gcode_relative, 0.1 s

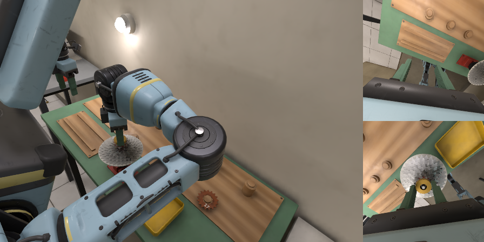R 391 -2 171, 0 0 -100, -47 -88 0, 39. L 369 295 222, 1 -1 -100, 17 -99 1, 60. Base. Camera 139 -455 652, 61 49 -62, 69 -72 10

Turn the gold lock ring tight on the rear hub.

T1 G91 G1 X0.0 Y0.0 Z0.0 A0.0 B0.0 C-11.7 S25.7
